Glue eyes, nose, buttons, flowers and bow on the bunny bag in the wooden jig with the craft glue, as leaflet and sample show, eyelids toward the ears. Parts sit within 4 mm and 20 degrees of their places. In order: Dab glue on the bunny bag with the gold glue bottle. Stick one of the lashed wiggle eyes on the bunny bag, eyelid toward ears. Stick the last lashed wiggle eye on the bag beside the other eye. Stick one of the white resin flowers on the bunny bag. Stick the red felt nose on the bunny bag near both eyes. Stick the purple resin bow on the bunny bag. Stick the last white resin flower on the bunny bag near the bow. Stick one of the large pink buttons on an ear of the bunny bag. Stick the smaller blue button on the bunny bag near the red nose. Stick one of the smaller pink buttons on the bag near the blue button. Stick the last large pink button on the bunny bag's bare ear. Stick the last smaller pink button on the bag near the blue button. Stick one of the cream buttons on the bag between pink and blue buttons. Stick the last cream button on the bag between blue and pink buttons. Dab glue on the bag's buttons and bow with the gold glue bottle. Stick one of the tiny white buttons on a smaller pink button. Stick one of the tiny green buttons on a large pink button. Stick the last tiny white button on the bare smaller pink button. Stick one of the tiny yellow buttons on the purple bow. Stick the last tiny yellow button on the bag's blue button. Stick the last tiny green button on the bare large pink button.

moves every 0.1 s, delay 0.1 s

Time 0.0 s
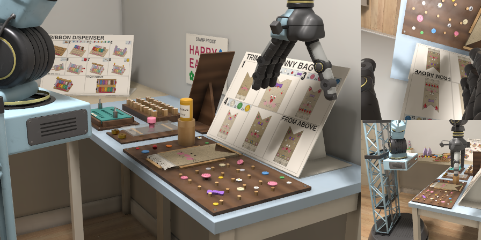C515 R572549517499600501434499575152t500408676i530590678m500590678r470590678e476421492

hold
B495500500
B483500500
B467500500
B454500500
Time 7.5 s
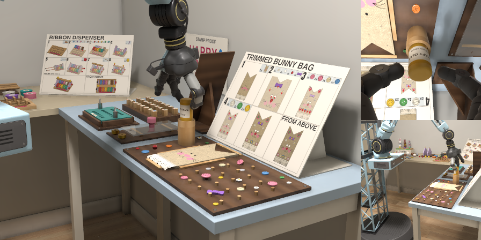C515 R510577584518596520449491586054t500461662i530625657m500538664r470625657e449424509

hold
R500502500
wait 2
Rt500503495m500496496
Rt500504495m500494496
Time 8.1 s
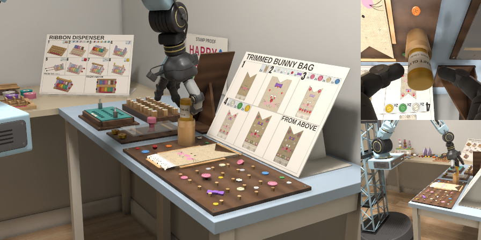C515 R510579583518596520449492586054t500461662i530625657m500538664r470625657e450425511

hold
Rt500502499m500496499
Rt500502500m500495500
Rm500495500
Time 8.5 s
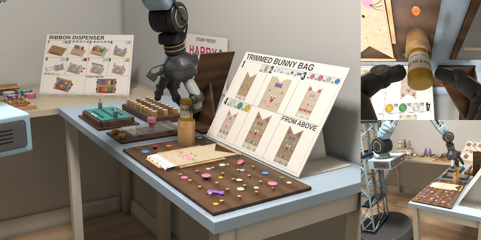C515 R510579583518596520449492586044t500465657i530625657m500532660r470625657e450425511

Rt500502501m500495500
Rt500503501m500495500
Rt500506500m500495500
Rm500495500
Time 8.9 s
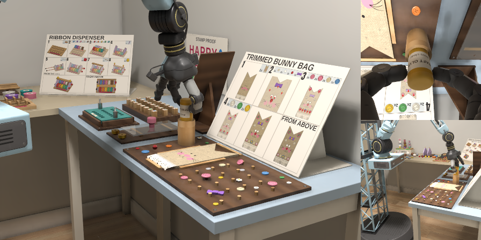C515 R510579584518596520449492586036t500467658i530625657m500526660r470625657e450425511

Rt500502499m500497498
Rt500503498i500495505m500493496r500495505
Rt500506497i500493506m500488494r500493506
Rt500507497i500493506r500493506
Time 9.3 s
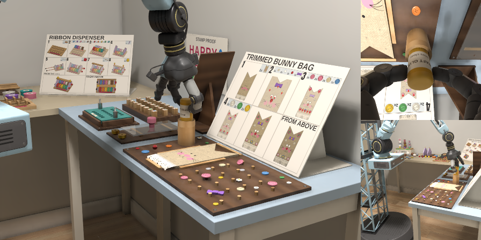C515 R510579583518596520449492586033t500469658i530623659m500525660r470623659e450425511

Rt500508497i500492506m500488495r500492506
Ri500492506r500492506
Ri500492506r500492506
Ri500492505r500492505
